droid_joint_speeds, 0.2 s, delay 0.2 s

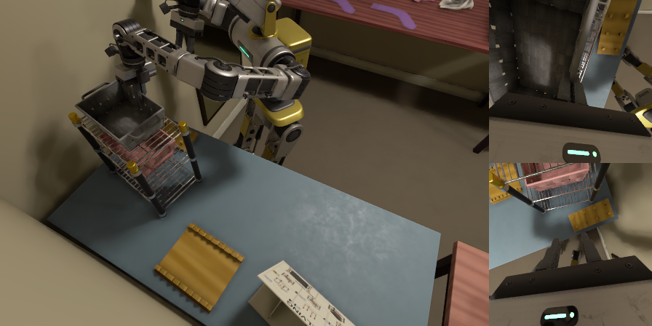R joints 117 37 -68 128 107 -97 71, 315 -78 419, 38 17 -91, 42 -91 0, 40. L joints 116 11 -94 70 103 -98 -8, 508 35 383, 17 7 -98, -90 -39 -19, 4. Torso joints 452. Base. Camera 505 795 986, -24 -51 -82, -89 45 -2

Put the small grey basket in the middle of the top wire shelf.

[0.00, 0.00, 0.00, 0.00, 0.00, 0.00, 0.00, 0.64, 0.00, 0.00, 0.00, 0.00, 0.00, 0.00, 0.00, 0.95, 0.000, 0.000, 0.000, 0.00]
